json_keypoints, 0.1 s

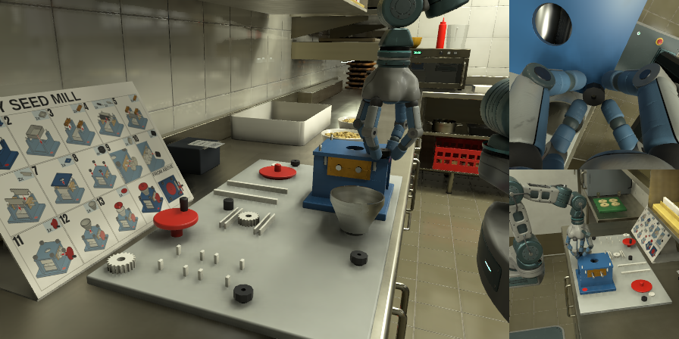R 353 -100 1001, 0 0 -100, -90 44 0, 33, tips 0 -26 158, 26 0 158, 0 26 158, -26 0 158. Base. Camera 308 717 1199, 35 -89 -30, -93 -37 1
{"arm": {"points": [352.6, -100.0, 1121.1, 376.3, -111.9, 1001.1, 328.8, -88.7, 1001.1], "thumb": [0.0, -25.9, 157.7], "index": [25.6, 0.0, 157.9], "middle": [0.0, 25.9, 157.6], "ring": [-25.7, 0.0, 157.7]}, "base": [0.0, 0.0, 0.000]}

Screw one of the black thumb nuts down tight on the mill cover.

{"arm": {"points": [352.7, -100.2, 1121.0, 373.5, -110.8, 1001.0, 331.6, -90.1, 1001.0], "thumb": [0.0, -19.9, 157.7], "index": [19.5, 0.0, 157.8], "middle": [0.0, 20.9, 157.6], "ring": [-19.8, 0.0, 157.7]}, "base": [0.2, 0.0, 0.000]}
